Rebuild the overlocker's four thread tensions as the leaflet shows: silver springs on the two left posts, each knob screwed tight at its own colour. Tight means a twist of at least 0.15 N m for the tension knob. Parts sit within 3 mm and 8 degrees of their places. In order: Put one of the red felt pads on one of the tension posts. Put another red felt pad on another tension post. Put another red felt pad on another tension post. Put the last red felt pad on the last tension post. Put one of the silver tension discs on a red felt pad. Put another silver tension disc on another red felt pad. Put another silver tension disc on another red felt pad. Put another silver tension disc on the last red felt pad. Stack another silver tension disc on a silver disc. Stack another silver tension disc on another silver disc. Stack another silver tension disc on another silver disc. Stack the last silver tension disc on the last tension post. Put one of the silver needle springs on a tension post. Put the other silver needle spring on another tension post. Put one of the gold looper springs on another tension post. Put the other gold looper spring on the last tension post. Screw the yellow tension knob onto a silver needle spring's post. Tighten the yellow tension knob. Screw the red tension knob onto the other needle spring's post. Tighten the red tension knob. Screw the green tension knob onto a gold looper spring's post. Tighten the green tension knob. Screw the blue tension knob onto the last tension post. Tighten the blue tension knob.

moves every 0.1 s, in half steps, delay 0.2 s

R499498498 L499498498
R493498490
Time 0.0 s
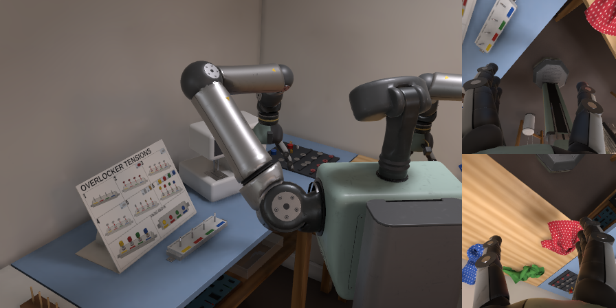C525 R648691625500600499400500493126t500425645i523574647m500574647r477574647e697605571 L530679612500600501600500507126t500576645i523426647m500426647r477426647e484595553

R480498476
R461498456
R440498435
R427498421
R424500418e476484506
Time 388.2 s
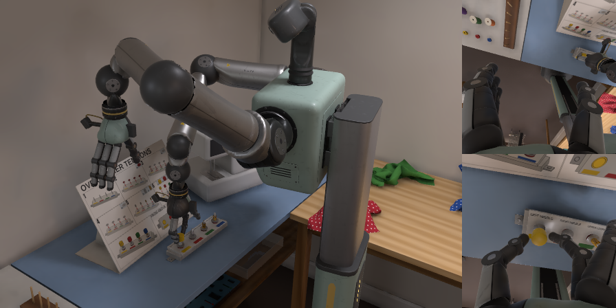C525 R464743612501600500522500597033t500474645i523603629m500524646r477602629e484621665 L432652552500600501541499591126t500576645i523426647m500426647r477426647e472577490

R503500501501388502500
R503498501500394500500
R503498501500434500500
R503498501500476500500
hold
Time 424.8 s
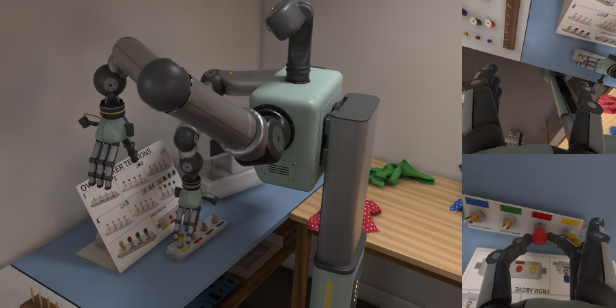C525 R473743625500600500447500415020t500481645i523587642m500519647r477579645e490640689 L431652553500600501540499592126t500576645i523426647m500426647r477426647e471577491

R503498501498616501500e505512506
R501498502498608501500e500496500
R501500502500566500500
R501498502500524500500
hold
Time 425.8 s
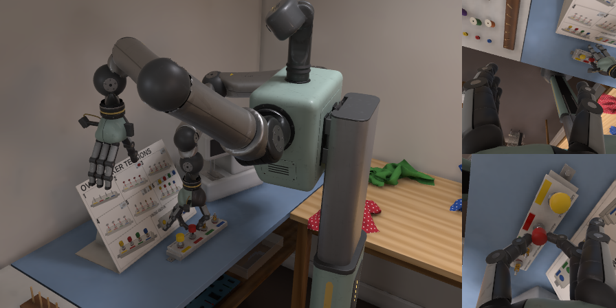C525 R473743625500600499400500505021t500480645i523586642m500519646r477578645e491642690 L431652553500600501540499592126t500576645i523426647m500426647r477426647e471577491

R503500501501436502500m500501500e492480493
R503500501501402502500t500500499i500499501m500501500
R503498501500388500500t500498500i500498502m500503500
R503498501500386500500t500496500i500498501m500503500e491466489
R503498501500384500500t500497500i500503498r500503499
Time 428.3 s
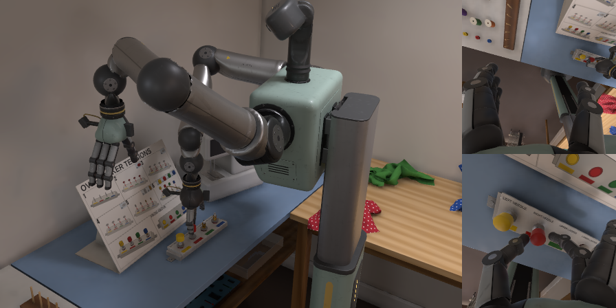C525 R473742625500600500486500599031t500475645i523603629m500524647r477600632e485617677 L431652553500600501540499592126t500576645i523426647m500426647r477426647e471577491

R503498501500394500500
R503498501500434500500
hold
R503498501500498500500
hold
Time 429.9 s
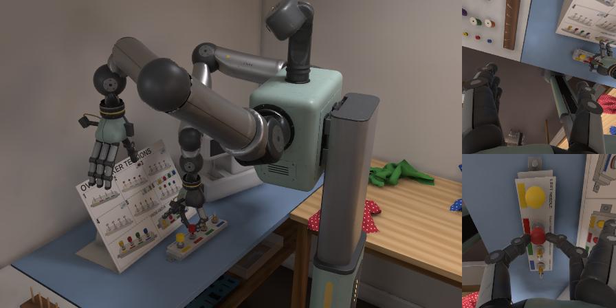C525 R473742625500600500418500557022t500479645i523599632m500518646r477597634e484614674 L431652553500600501540499592126t500576645i523426647m500426647r477426647e471577491

R502498499499612503500i500494505r500495504
R503498501500616500500i500494504m500481493r500493504
R502498499500618500500
R502498499500616500500i500497502m500482493r500496502
R502498499500616500500i500495503r500496502
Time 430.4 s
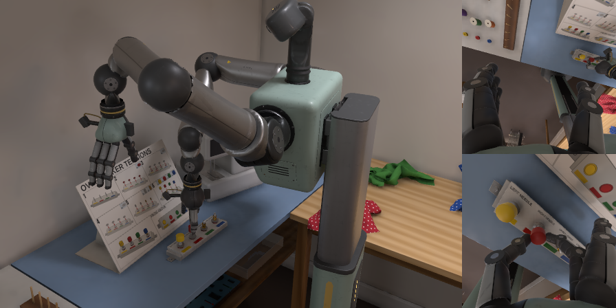C525 R473743625500600500495500600021t500479645i523590639m500517646r477587641e486623682 L431652553500600501540499592126t500576645i523426647m500426647r477426647e471577491

R500498500500614500500r500495502
R500498500500616500500
R500498500500618500500i500498501r500496502
R501498502501616502500e503518503
R501498502501616502500i500498501r500498501e503512501
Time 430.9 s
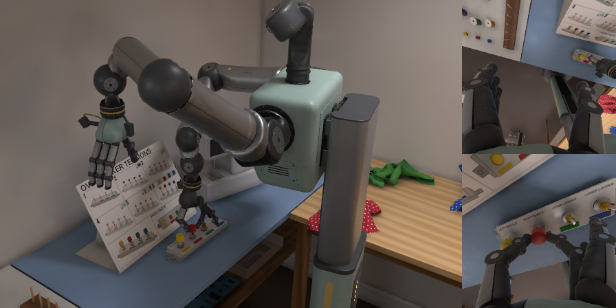C525 R473743625500600500592500540021t500479644i523585642m500518646r477580644e488635687 L431652553500600501540499592126t500576645i523426647m500426647r477426647e471577491

R501498502500614500500
R501498502498616501500e508528507
R501498502498616501500i500498501e504514505
R501498502500618500500e497492497
R502498504500618500500e497492499
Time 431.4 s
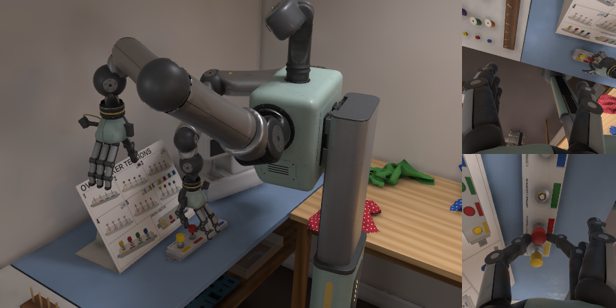C525 R473743624500600500577500437021t500479644i523583643m500518646r477578645e490640688 L431652553500600501540499592126t500576645i523426647m500426647r477426647e471577491

R502498504500616500500e502502504
R503498503500614500500e502500504
R503498503500616500500e503508501
R503498503500616500500e500498500
R503498503498618501500e502500504
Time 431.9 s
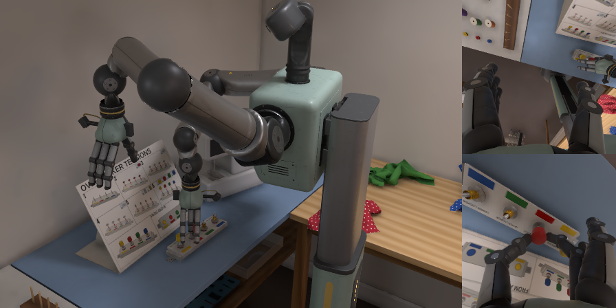C525 R472743625500600500489500401021t500479644i523582644m500518646r477578645e490640688 L431652553500600501540499592126t500576645i523426647m500426647r477426647e471577491

R503498501498616501500e500498500
R503498501498616501500e501500502
R503498501500616500500
R503498501499610498500e508522507
R503498501498568501500
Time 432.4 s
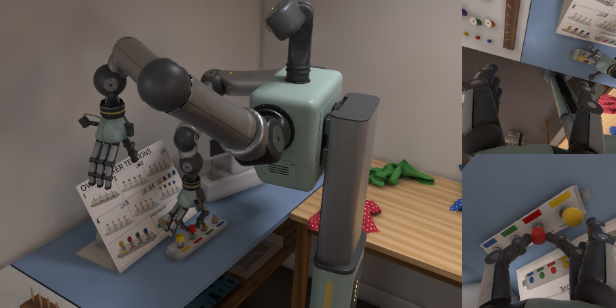C525 R473743625500600500406500466021t500479644i523582644m500518646r477578645e490640689 L431652553500600501540499592126t500576645i523426647m500426647r477426647e471577491

hold
R502498499500504500500
hold
hold
R503498501500496500500t500509497i500499500m500486495
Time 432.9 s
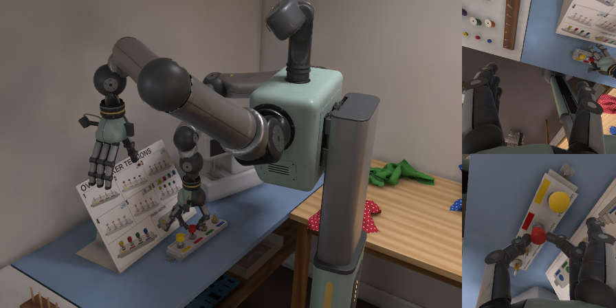C525 R473743625500600500400500507021t500479644i523582644m500518646r477578645e491643690 L431652553500600501540499592126t500576645i523426647m500426647r477426647e471577491

R502498499500494500500t500503499m500495498
R502498499500486500500t500499500i500501500m500501500
R502498499500470500500i500501500
R502498499500436500500m500501500
R503498501500402500500t500499500e491476491
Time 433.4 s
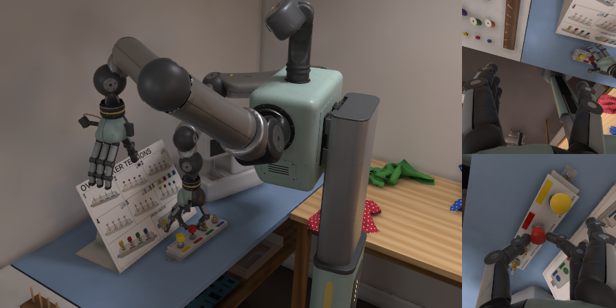C525 R473743625501600500400501498024t500478645i523582644m500519647r477578645e491643690 L431652553500600501540499592126t500576645i523426647m500426647r477426647e471577491

R503498501500388500500t500497500m500503500
R503500501500386500500e490470487
R504500500500386500500
R504498500501388502500i500508495m500502500r500509495e491466489
R504498500500386500500i500514491r500516491
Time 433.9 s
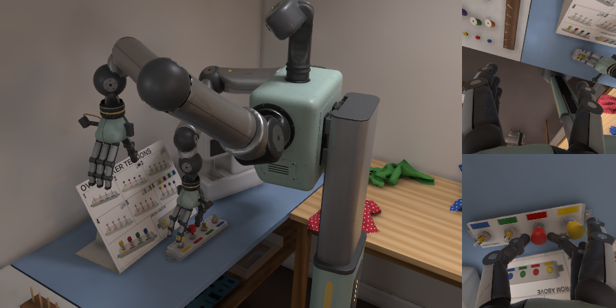C525 R473743625501600500442501418029t500475645i523582644m500522647r477578645e489637688 L431652553500600501540499592126t500576645i523426647m500426647r477426647e471576491

R503498501500386500500i500511493r500515491
R501498502500386500500i500511492m500501500r500514491e491466484
R503498501500388500500i500508493r500510493
R502498499500388500500i500507494r500507494
R503500501500386500500i500505496e493464479
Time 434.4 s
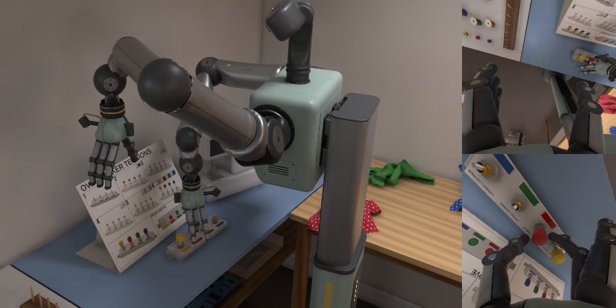C525 R473743625501600500554500416032t500474645i523597634m500524647r477599633e486626682 L431652553500600501540499592126t500576645i523426647m500426647r477426647e471576491

R503498501501386502500r500503498
R503498501501384502500e496478486
R504498500500386500500e499492492
R502498504500386500500e499492494
R501498502500388500500e500496500
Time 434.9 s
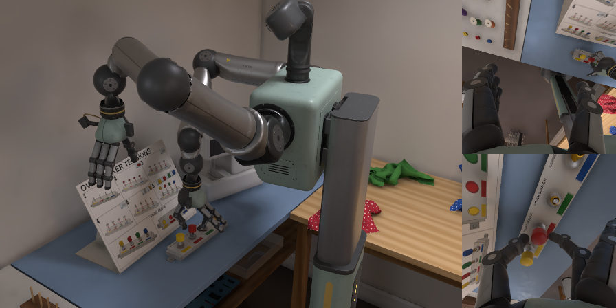C525 R473743625500600501600500498032t500474645i523603629m500524647r477601630e485620678 L431652553500600501540499592126t500576645i523426647m500426647r477426647e471576491

R502498499500386500500
R504500500500388500500e499498498
R504500500501388502500
R503500501501386502500e501500502
R503498501500386500500
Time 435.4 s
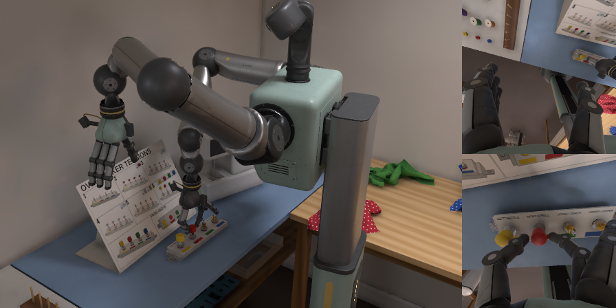C525 R473743625500600500549500587032t500474645i523602629m500524647r477603629e485618677 L431652553500600501540499592126t500576645i523426647m500426647r477426647e471576491

R503498501500386500500e501498502
R501498502500386500500e501502506
R503500501500386500500e501508506
R503498501500394500500
R503498501500434500500
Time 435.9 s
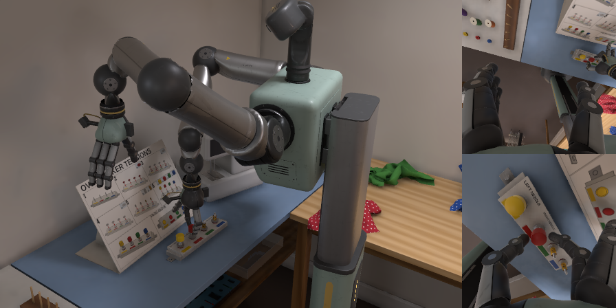C525 R473743625500600500446500584032t500474645i523602629m500524647r477603629e485617676 L431652553500600501540499592126t500576645i523426647m500426647r477426647e471577491

hold
hold
R503498501501500502500
hold
R503498501500500500500
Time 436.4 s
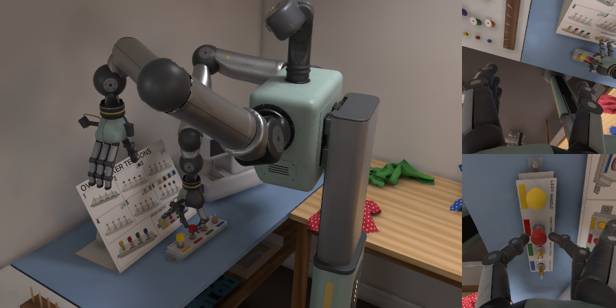C525 R473743625500600500418500557032t500474645i523602629m500524647r477603629e484616675 L431652553500600501540499592126t500576645i523426647m500426647r477426647e471577491

hold
Rt500501500m500498500
Rt500505500m500495500
Rm500495500
Rm500495500
Rt500505500m500495500
Rt500502499m500495498r500499501
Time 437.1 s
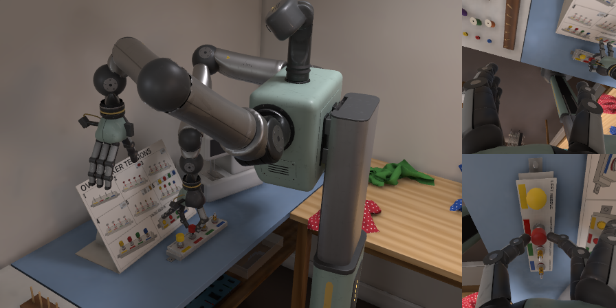C525 R473743625500600500417500556026t500477645i523602629m500520647r477603629e484615675 L431652553500600501540499592126t500576645i523426647m500426647r477426647e471577491

Rt500507497i500498502m500488495r500496504
Rt500511496i500494505m500481492r500494505
R503500501500508500500t500512495i500492506m500481492r500494505
R503498501500550500500t500512496i500493506r500494505
R503498501498594501500i500494505r500494505
R503498501498612501500t500512496i500493504r500493505
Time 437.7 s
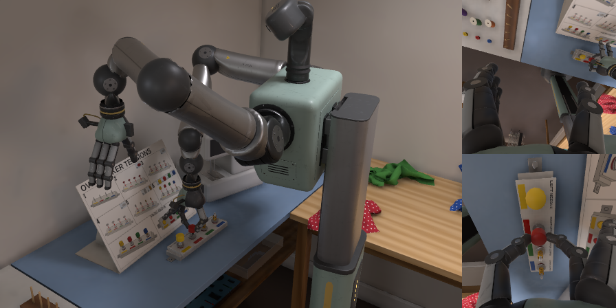C525 R473743625500600500419500558021t500479644i523597634m500518646r477597633e484616675 L431652553500600501540499592126t500576645i523426647m500426647r477426647e471577491

R503498501500616500500r500494504
R503498501500616500500
R503498501500616500500r500495503e506530517 Le497500503
R503498501500616500500
R503498501500618500500r500495503
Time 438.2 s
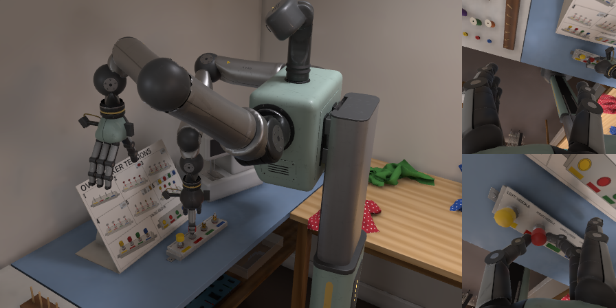C525 R473743625500600500505500600021t500479644i523585643m500518646r477589640e486625682 L431652553500600501540499592126t500576645i523426647m500426647r477426647e471577491

R501498502500616500500
R501498502500614500500
R503498501500616500500e506526508
R503498501500616500500r500498501
R501498502500616500500
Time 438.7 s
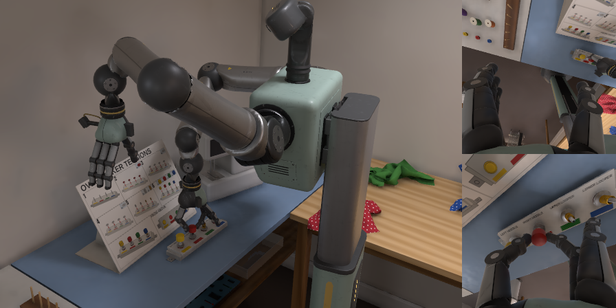C525 R473743625500600500592500540021t500479644i523583643m500518646r477584643e488634687 L431652553500600501540499592126t500576645i523426647m500426647r477426647e471577491

R503498503500616500500
R503498503500616500500e502502504
R503498501500616500500
R503498501500614500500e498498496
R503498501500616500500e498496496
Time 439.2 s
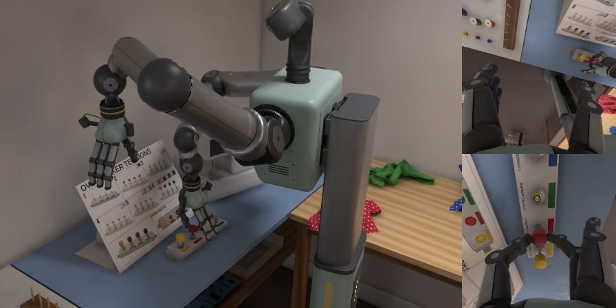C525 R473743625501600500576500435021t500480644i523583643m500518646r477583643e490640689 L431652553500600501540499592126t500576645i523426647m500426647r477426647e471577491

R503498501500616500500e500500500
R503498501500616500500e500500500
R503498501500616500500e502502504
R503498501498618501500e500498500
R503498501498618501500e502500504
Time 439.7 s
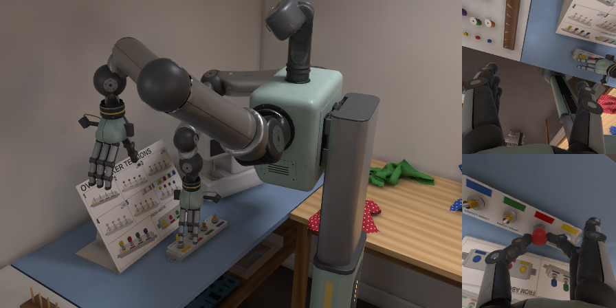C525 R473743625501600500467501405021t500480644i523583643m500518646r477583643e490641689 L431652553500600501540499592126t500576645i523426647m500426647r477426647e471576491

R501498502500616500500
R501498502500616500500e503512503
R503498501500608500500e501500502
R503498501500568500500
hold
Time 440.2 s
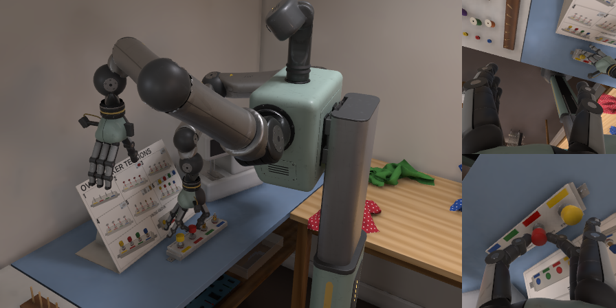C525 R473743625500600500401500487020t500480644i523583643m500518646r477583643e491642689 L431652553500600501540499592126t500576645i523426647m500426647r477426647e471577491

hold
hold
Rt500506498i500503498m500490497
R501498502500494500500t500499500i500501500m500499500
R501498502500484500500m500501500
R503498503500470500500
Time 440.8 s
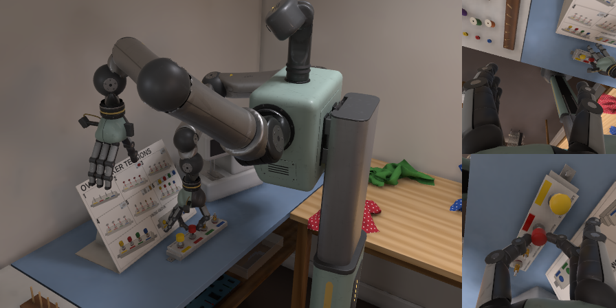C525 R473743625500600500400500505021t500479644i523583644m500518646r477583643e491642689 L431652553500600501540499592126t500576645i523426647m500426647r477426647e471577491

R503498503500438500500t500500499m500501500e495480498
R503498501500404500500t500499500m500502500r500501499
R504498498500388500500t500497500i500503498m500504500r500504498
R504498498500386500500t500497500e490466487
R503498501500388500500t500498500i500503498r500504498
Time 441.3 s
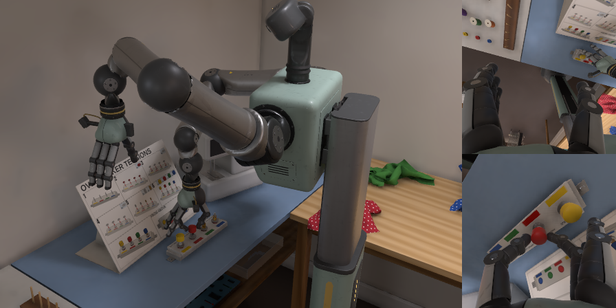C525 R473743625501600500409501460025t500478644i523584643m500521647r477582643e490639689 L431652553500600501540499592126t500576645i523426647m500426647r477426647e471577491

R501498502500386500500i500509494r500509494
R503500501500386500500i500511492r500512491e493470484
R503498501501386502500t500499500r500512491
R503498501500388500500i500507494r500509493e492466482
R503498501500386500500i500507494
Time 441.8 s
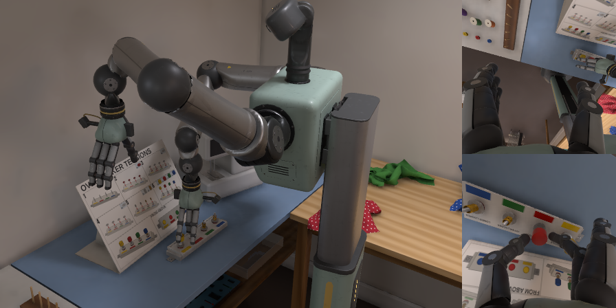C525 R473743625501600501503501400031t500475644i523594636m500524647r477595636e487628684 L431652553500600501540499592126t500576645i523426647m500426647r477426647e471577491

R503498501500388500500r500503497
R504498500500386500500e493466475
R503500501500386500500r500501499e496482486
R501498502500386500500r500504497
R501498502500388500500e499492492
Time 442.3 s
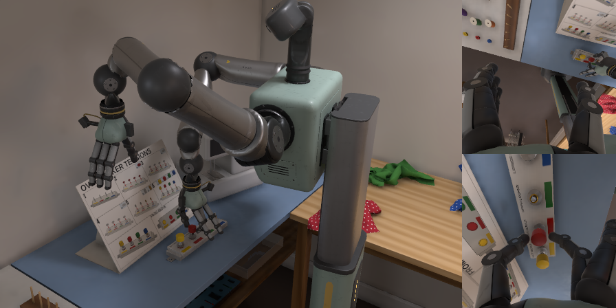C525 R473743625500600501590500457032t500474644i523602630m500524647r477600632e485621678 L431652553500600501540499592126t500576645i523426647m500426647r477426647e471577491

R503498501501388502500r500502498e499498498
R504500498500386500500
R503500501500386500500e499498498
R503498501500386500500
R503498501500386500500e501498502
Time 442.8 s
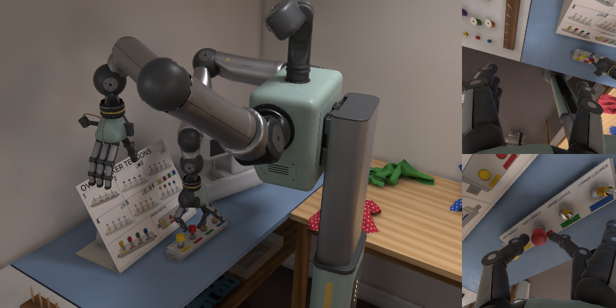C525 R473743625500600501581500558032t500474644i523602630m500524647r477603629e485619677 L431652553500600501540499592126t500576645i523426647m500426647r477426647e471577491

R503498501501386502500
R503498501498386501500e502500504
R503498501500384500500e501504508
R503500501500386500500e500504500
R503498501501386502500
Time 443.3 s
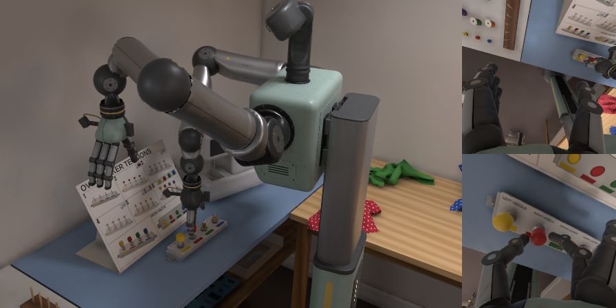C525 R473743625500600500497500600032t500474644i523602630m500524647r477603629e485617676 L431652553500600501540499592126t500576645i523426647m500426647r477426647e471577491

R503498501501394502500
R503498501500434500500
R503498501500476500500
hold
hold
